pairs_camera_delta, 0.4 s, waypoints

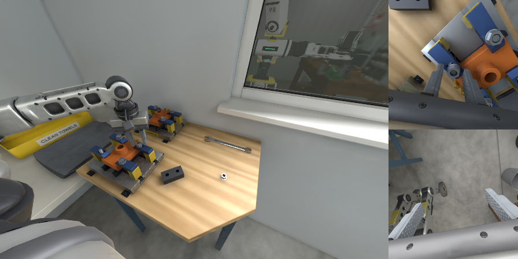R 477 234 106, 0 79 62, 87 31 -39, 110. L -214 48 498, 0 79 61, -98 11 -14, 34. Base. Camera 455, 0 -79 -61

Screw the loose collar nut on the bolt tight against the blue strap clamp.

L: position x=+0 y=+0 z=+0 rotation rx=+0.0 ry=-41.0 rz=-31.9 | base forward=+0 left=+0 turn_left=+0.0
